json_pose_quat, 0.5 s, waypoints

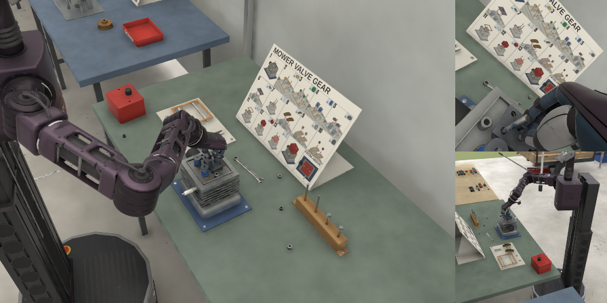R 496 -128 164, 2 -1 -100, 97 26 2, 0, tips 13 33 105, 20 46 105, 6 46 105, -8 36 47, -18 35 43. Base. Camera 289 -1008 1080, 19 69 -70, 96 -26 1
{"arm": {"position": [0.496, -0.128, 0.164], "rotation": [0.011, 0.609, 0.793, 0.004], "gripper": 0.000, "thumb": [0.013, 0.033, 0.105], "index": [0.020, 0.046, 0.105], "middle": [0.006, 0.046, 0.105], "ring": [-0.008, 0.036, 0.047], "little": [-0.018, 0.035, 0.043]}, "base": [0.000, 0.000, 0.000]}

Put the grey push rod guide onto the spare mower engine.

{"arm": {"position": [0.496, -0.128, 0.163], "rotation": [0.011, 0.610, 0.793, 0.004], "gripper": 0.012, "thumb": [0.013, 0.026, 0.105], "index": [0.020, 0.052, 0.105], "middle": [0.006, 0.052, 0.105], "ring": [-0.008, 0.035, 0.049]}}
